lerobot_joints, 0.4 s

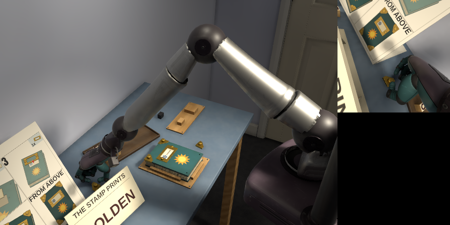R joints -21 60 17 83 -9 3 -15, 563 367 23, 0 0 -100, 67 75 0, 11, tips 18 29 106, 18 65 107, 6 43 74, -10 40 66, -22 39 59. Torso joints 708. Base. Camera -198 748 887, 59 -55 -58, -68 -73 0
{"j1.pos": -20.6, "j2.pos": 59.9, "j3.pos": 16.8, "j4.pos": 83.4, "j5.pos": -9.2, "j6.pos": 3.1, "j7.pos": -14.6, "grip.pos": 11, "thumb_x.pos": 17.7, "thumb_y.pos": 28.6, "thumb_z.pos": 106.4, "index_x.pos": 17.5, "index_y.pos": 65.0, "index_z.pos": 107.5, "middle_x.pos": 6.3, "middle_y.pos": 43.3, "middle_z.pos": 74.0, "ring_x.pos": -9.6, "ring_y.pos": 40.4, "ring_z.pos": 66.0, "little_x.pos": -21.7, "little_y.pos": 38.9, "little_z.pos": 59.4, "t1.pos": 708.0, "forward.pos": 0.0, "left.pos": 0.0, "turn_left.pos": 0.0}

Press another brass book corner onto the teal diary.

{"j1.pos": -20.6, "j2.pos": 62.4, "j3.pos": 16.6, "j4.pos": 82.5, "j5.pos": -9.5, "j6.pos": 1.6, "j7.pos": -14.9, "grip.pos": 11, "thumb_x.pos": 17.6, "thumb_y.pos": 28.7, "thumb_z.pos": 106.4, "index_x.pos": 17.3, "index_y.pos": 64.8, "index_z.pos": 107.3, "middle_x.pos": 6.3, "middle_y.pos": 43.6, "middle_z.pos": 73.9, "ring_x.pos": -9.6, "ring_y.pos": 40.4, "ring_z.pos": 65.4, "little_x.pos": -21.2, "little_y.pos": 39.2, "little_z.pos": 59.9, "t1.pos": 708.1, "forward.pos": 0.0, "left.pos": 0.0, "turn_left.pos": 0.0}
